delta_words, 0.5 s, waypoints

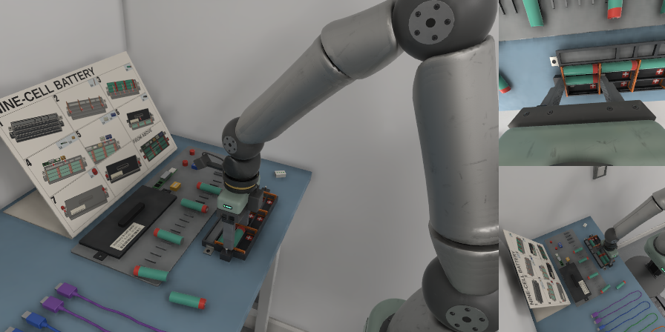R 14 545 591, 0 100 0, 37 0 93, 70. Camera 1379, 4 54 84, 100 -8 0

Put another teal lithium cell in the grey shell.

R left 5 up 11 ccw 3
